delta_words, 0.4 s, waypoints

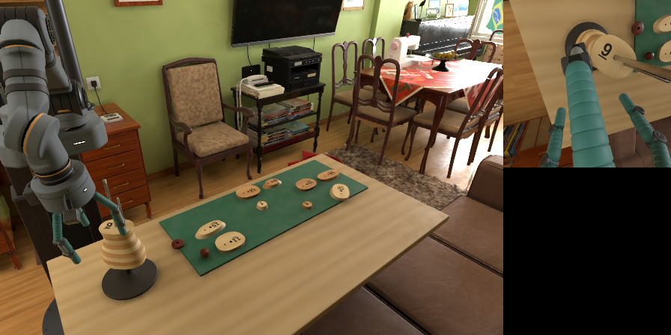R -369 516 583, 6 98 19, 31 -20 93, 111. Base. Camera 1526, 0 49 87, 100 1 0

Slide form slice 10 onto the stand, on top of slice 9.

R right 47 up 12 near 59 tipnear 2 ccw 12 tipright 1 close 4 B500500500
